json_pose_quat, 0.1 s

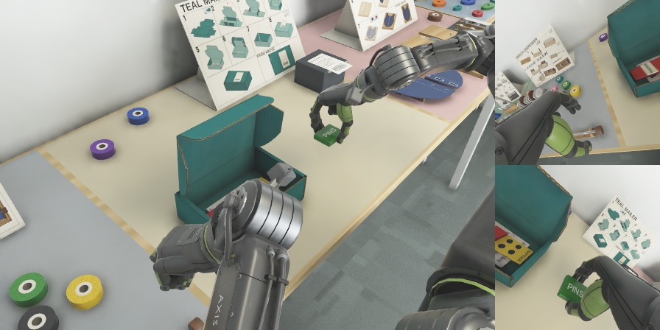R 449 -158 113, 3 0 -100, 100 -2 3, 40, tips 14 16 125, 23 71 125, 6 72 125, -10 42 56, -22 42 51. L 349 320 148, -1 0 -100, -95 -30 1, 62, tips 15 -8 125, 24 -86 126, 7 -85 126, -10 -40 66, -21 -39 59. Base. Camera 57 537 669, 52 -56 -65, -73 -68 2
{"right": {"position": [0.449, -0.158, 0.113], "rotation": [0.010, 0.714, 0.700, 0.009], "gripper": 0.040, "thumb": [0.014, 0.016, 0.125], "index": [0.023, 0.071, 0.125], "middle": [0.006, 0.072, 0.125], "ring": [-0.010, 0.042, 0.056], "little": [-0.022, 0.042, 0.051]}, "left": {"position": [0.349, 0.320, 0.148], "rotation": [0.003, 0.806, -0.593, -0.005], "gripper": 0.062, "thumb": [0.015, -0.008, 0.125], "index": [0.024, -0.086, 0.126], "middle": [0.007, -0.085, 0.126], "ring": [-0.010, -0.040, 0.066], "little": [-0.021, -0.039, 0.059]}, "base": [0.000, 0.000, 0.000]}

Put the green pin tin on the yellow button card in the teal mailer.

{"right": {"position": [0.442, -0.099, 0.113], "rotation": [0.009, 0.718, 0.696, 0.007], "gripper": 0.025, "thumb": [0.015, 0.033, 0.122], "index": [0.023, 0.064, 0.124], "middle": [0.006, 0.064, 0.123], "little": [-0.021, 0.042, 0.051]}, "left": {"thumb": [0.015, -0.008, 0.124], "little": [-0.021, -0.040, 0.058]}}
